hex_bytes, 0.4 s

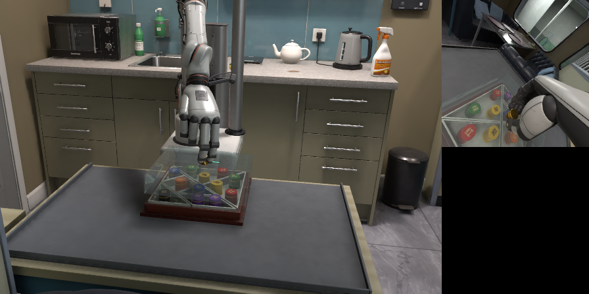R -37 443 1100, -7 100 -7, 19 -6 -98, 20, tips 21 45 176, 34 86 178, 8 86 178, -14 61 79, -31 59 72. Base. Camera 1363, 1 36 93, 100 -2 0

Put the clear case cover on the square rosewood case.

7B8821879800800800F5F800800800800800800800800800800800800800800800800800800
